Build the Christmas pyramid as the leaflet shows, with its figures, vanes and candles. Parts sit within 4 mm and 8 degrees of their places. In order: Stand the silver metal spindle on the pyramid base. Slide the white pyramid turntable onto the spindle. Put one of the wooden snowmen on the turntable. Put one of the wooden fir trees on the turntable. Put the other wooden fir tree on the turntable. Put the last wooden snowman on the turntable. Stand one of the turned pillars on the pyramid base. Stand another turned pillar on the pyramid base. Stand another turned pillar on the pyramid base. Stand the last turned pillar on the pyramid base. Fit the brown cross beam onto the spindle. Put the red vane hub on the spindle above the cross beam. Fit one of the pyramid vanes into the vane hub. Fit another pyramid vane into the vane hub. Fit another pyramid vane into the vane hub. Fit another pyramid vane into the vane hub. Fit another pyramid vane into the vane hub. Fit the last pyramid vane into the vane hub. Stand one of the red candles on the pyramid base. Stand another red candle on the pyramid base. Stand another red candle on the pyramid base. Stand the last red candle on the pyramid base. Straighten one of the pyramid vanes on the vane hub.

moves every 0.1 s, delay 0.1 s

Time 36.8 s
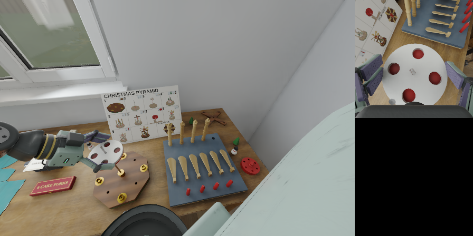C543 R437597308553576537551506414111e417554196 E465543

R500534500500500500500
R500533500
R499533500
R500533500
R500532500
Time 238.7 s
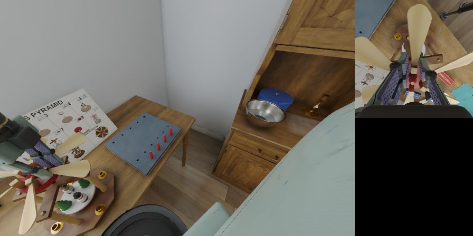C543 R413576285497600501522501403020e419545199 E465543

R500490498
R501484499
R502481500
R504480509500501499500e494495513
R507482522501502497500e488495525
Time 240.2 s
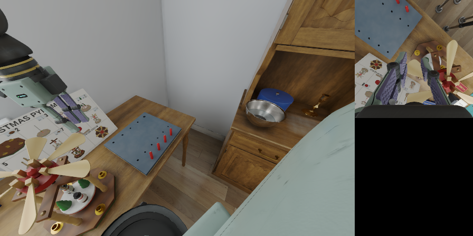C543 R423561312511599503514501401027e410537228 E465543

hold
hold
R500501500
R503504504499502498500
R508509512499505495500e497502512
R514516521498507491500e496502519
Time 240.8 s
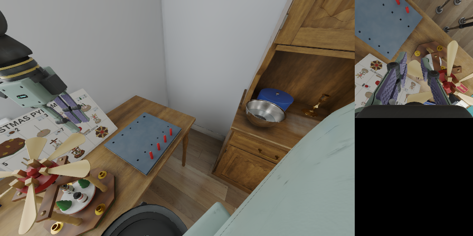C543 R423562313513599503513501401027e410538229 E465543

R519522527498509488500e495503526
R526527533498511485500e494505533
R532531537498512483500e496505540
R537535541497513481500e498506546
R541538543497512481500e501508550
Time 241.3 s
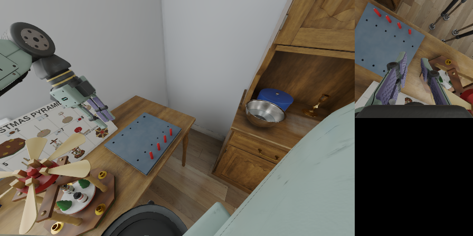C543 R435575328535593494495495400027e407540245 E465543

R544541544498510481500e504508552
R545543542498508482500e508508552
R544544540499506484500e512507550
R542544537499504487500e515508548
R538543534500502490500e517508544
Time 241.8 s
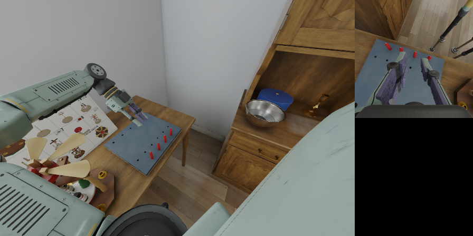C543 R458597351562576480475495403027e411544273 E465543

R533541530501500493500e518506539
R528538525501499495500e518504533
R522533521501499497500e517503528
R516527517502499498500e515503523
R512519512e511501514
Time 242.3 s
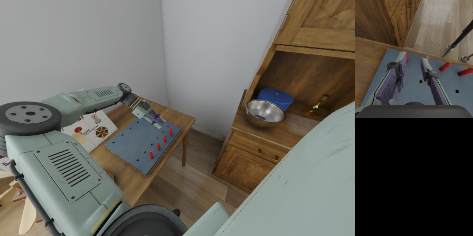C543 R475618366571567478472498404027e420548294 E465543

R507512508e507501509
R503505503e503500504
R501502501
hold
hold
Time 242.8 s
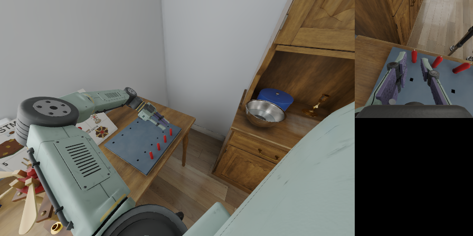C543 R478624370572567480473500404027e424549299 E465543

R504504498e497504498
R510509495501500501500e493509496
R514513494e491515497
R515514495e492516498
R514514496
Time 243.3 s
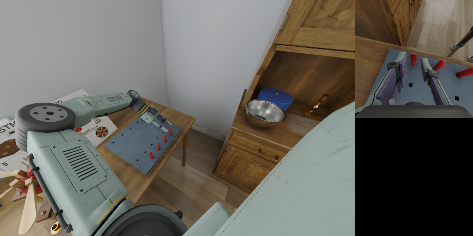C543 R483628368571567480473500404027e421552298 E465543

R513512496
R509508498
R505505498
R502502499
hold
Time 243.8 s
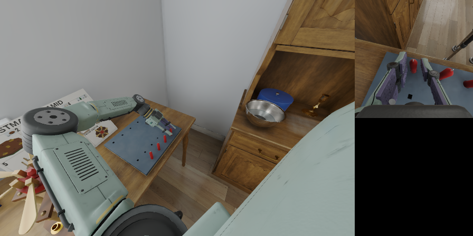C543 R488633366571567480473500404027e420556299 E465543

hold
R500500500500500500482
hold
hold
hold
hold
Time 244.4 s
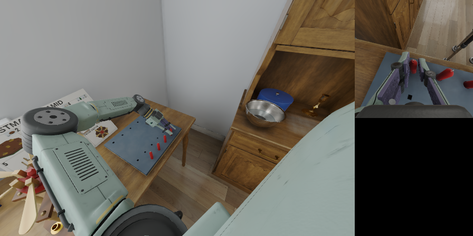C543 R488633366571567480473500404013e420556299 E465543

R499500500500500500495
R499500500500500500495
R500500500500500500504
R500499500
R500493500
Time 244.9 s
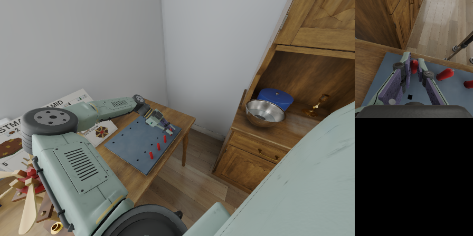C543 R488633367571567480473501404012e420556299 E465543

R500487500
R500482500
R499478500
R494471501
R486465502e494495489
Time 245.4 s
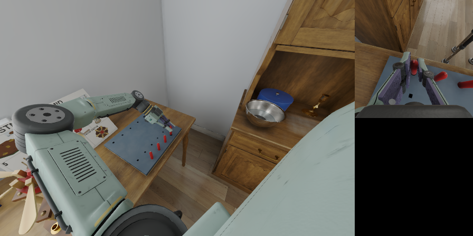C543 R488625367571568481473501404012e421552297 E465543

R472467503500499499500
R458473503500497499500
R450480501500495500500
R448485498500494501500e485507481
R446489496500493501500
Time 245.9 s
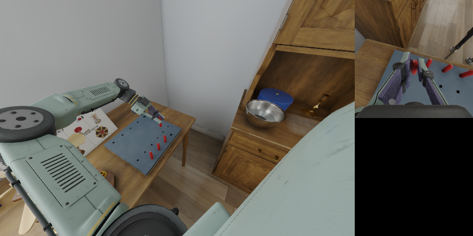C543 R471610368572568484477501403012e417549290 E465543

R444492494500492501500
R445493492500491502500
R448493490500491502500
R448494488500490503500
R448494485500490503500
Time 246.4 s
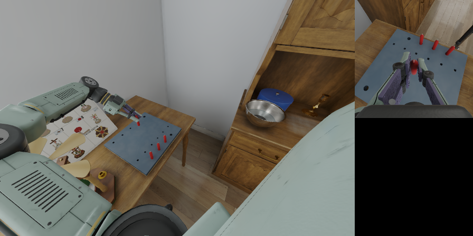C543 R441605364572569495493501400012e410550278 E465543

R449494483499489503500
R448494481499488503500
R450495479500489502500e495496477
R450496477500489501500e496497476
R451497474500488500500e494500478
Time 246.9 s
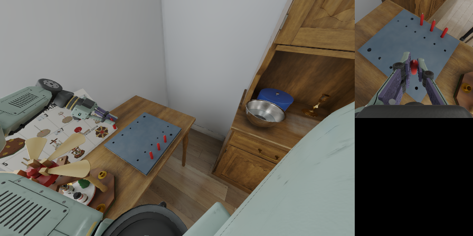C543 R414602354568573510513501401012e406548265 E465543

R453498472500488499500e494503476
R455499468500488498500e494505475
R458500466501489497500e495506475
R460502463501489497500
R464504461501490498500
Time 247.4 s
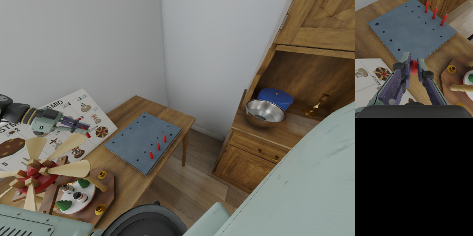C543 R389601338566571525535501406012e404550252 E465543

R468508458501490498500
R471511454501490498500
R478515453501491498500
R485518452500492498500
R494523452500493499500
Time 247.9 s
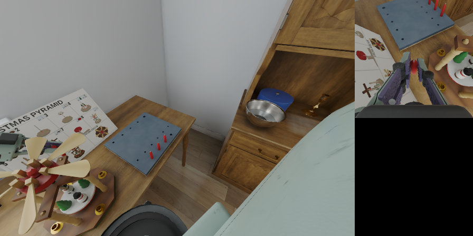C543 R373605315563567539552501414012e403553233 E465543

R502527453500494500500
R511528463500496500500e511500462
R516525474500497500500e510498471
R515518488
R512511496
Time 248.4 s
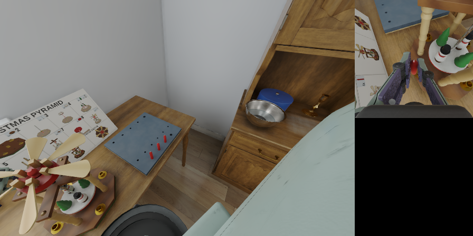C543 R375619294559567545560501420012e408555213 E465543

R507504500
R502501501
hold
hold
hold
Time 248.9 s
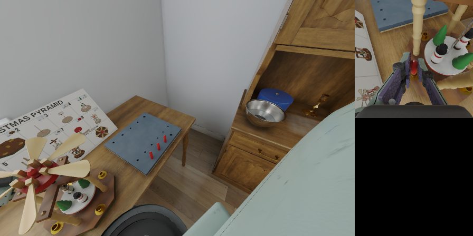C543 R378622293559567545560501420012e409555210 E465543

R500502499
R500504498500500499500
R500506499
R500506500
R500506500
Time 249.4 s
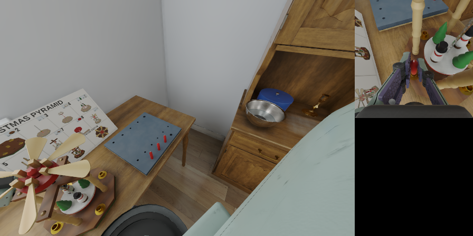C543 R378624292560566545560500420012e409556210 E465543

R500505500
R500505500
R500505500
R500506500
R500506500
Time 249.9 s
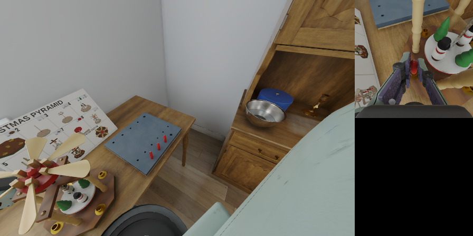C543 R378626292560566545560500420012e408557210 E465543

R500504500
hold
hold
R499500500500500500512
hold
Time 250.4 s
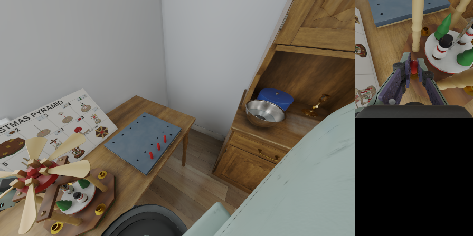C543 R378628292560566545560500420012e408558210 E465543

R500500500
hold
R499499499
R495495496
R491490493
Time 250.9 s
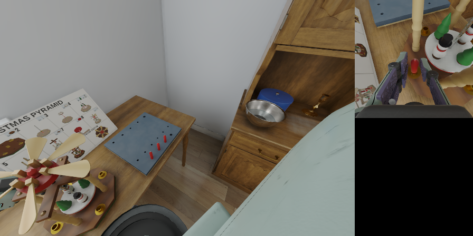C543 R378628292560566545560500420024e408558210 E465543

R489487492
R488485495
R489484508500501501500
R490481523498502502500
R493480538496505505500
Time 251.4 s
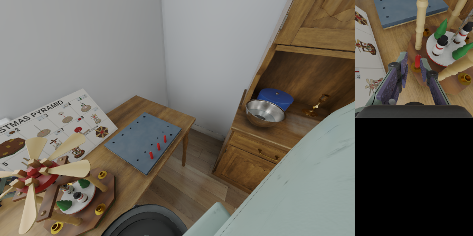C543 R372620292559567545560501420024e407557213 E465543

R495479546493507510500
R497478550491510515500
R499479548490512518503e499481547
R501480547490513521500e500489542
R502480545490513522500e501493539
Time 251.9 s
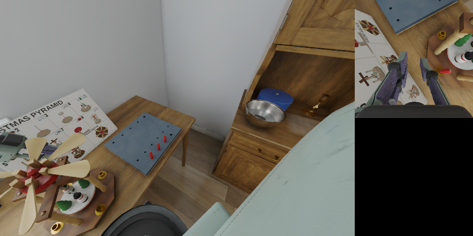C543 R370608317547585524545500411026e404548236 E465543

R506479545491514522500e504493538
R511480545493515521500e505493537
R519483545496516519500e506492535
R527488543497517516500e507495530
R533496539498517512500e506499525
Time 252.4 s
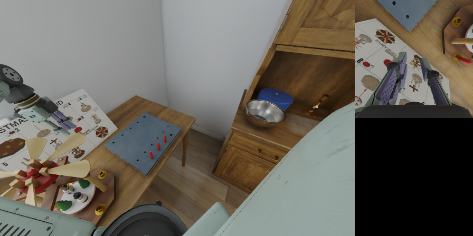C543 R376598341515599503518500402027e406545256 E465543

R539503539500518510500e505500523
R540509537501517510500e502507521
R539512536501517511500e503508522
R537514537502516513500e504508524
R537515539503515516500e506508526
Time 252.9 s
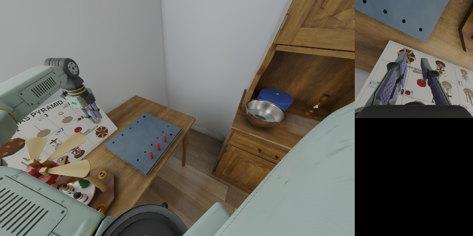C543 R396601361494600501486500401027e409546270 E465543

R535514540504514516500
R533513541505513516500
R531512542505511515500
R530510543505510512500
R526507541504507508500
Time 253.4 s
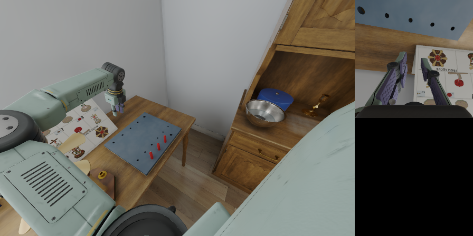C543 R414608384468594512463499407027e415548286 E465543

R520504534503504504500
R514501525
R508500515
R503500506
hold
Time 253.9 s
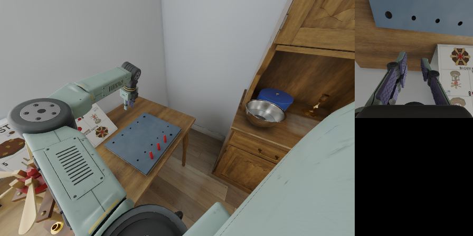C543 R422610398463592517458500409027e423550299 E465543

hold
R500500500
B499500499
B495503498
B489509495
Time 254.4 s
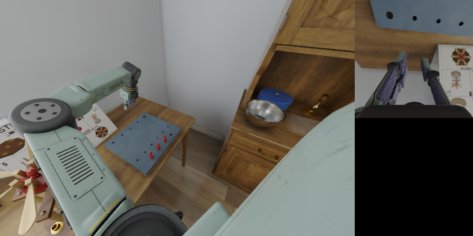C543 R422610398464591517458501409027e423550299 E465543

B482515491
B475521488
B468526485
B463530482
B457534480
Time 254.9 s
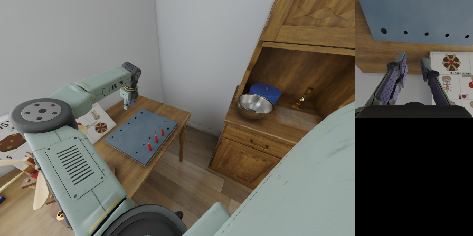C543 R422610398464592517458500409027e423550301 E465543

B454538478
B451541476
B449542475
B447543474
B446544474
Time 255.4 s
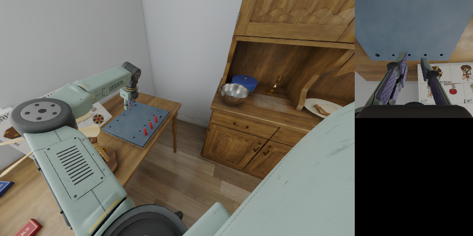C543 R422610397463592517458500409027e422550302 E465543

B449543475
B451541476
B453539477
B456536479
B460533481
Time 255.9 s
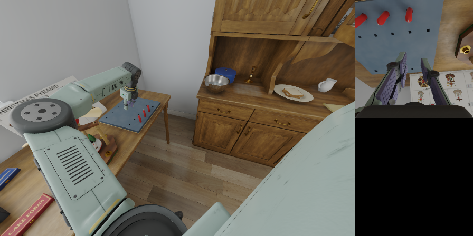C543 R422610398463591517458501409027e422550302 E465543

B467527484
B473522487
B479517489
B486511493
B493505497
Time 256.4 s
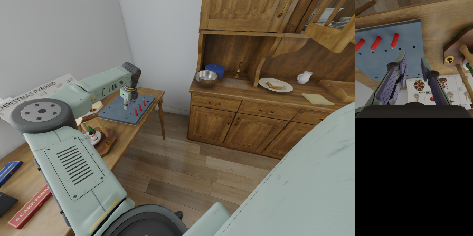C543 R422609398463591518458501409027e423550300 E465543

hold
hold
hold
hold
R504500507501501501500
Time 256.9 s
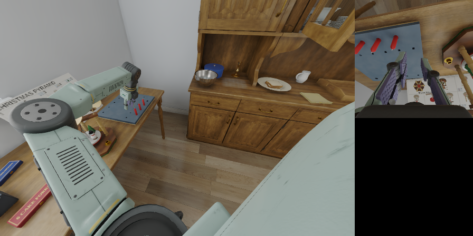C543 R422610398464591517458501409027e423550299 E465543

R509501517501503503500
R516504528503506506500
R521508535505509510500
R522511537507511512500
R522513537508512513500
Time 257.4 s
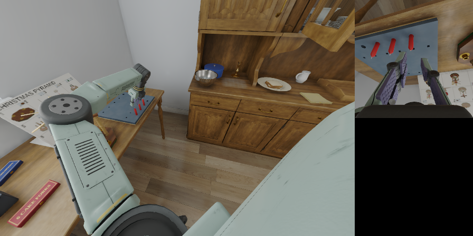C543 R430612411456586526449500414027e429552307 E465543

R519514535509512512500
R518515536509512511500
R514517535509511510500
R510518533508509508500
R504516523505506505500
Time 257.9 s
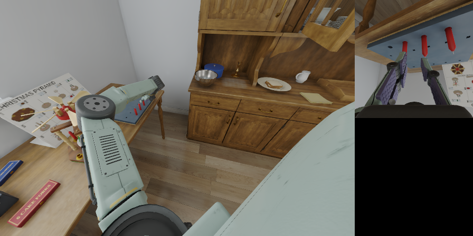C543 R439620429448571548432500426027e438558317 E465543

R500511513503503503500
R498505506
hold
hold
hold
R496503504
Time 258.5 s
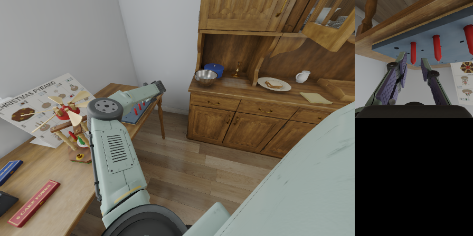C543 R439624435447567552430500429027e441563320 E465543

R492507509
R490512511500500499500
R489514511
R489513510
R492510509
